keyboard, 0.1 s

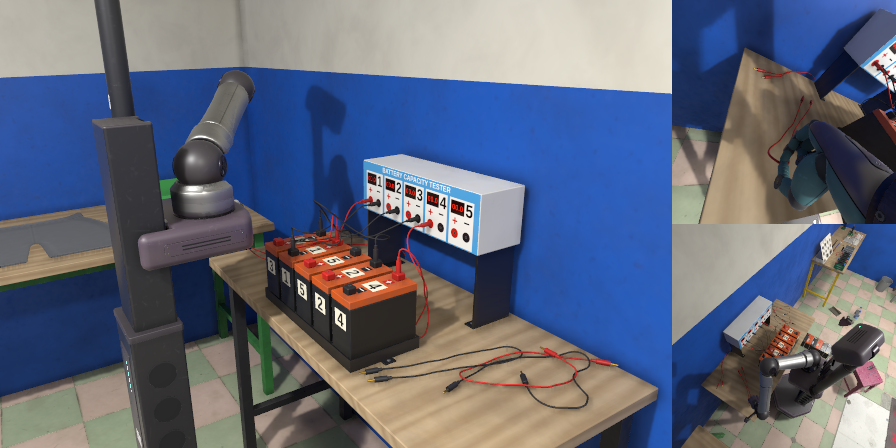R -334 604 1681, -1 100 6, 100 0 9, 0, tips 18 38 107, 19 50 108, 7 46 62, -10 43 56, -22 42 51. Base. Camera 1502, -1 32 95, 100 2 0

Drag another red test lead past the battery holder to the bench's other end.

> a9 f14 w3 e1 thumb 0 1 -1 index 0 -1 -1
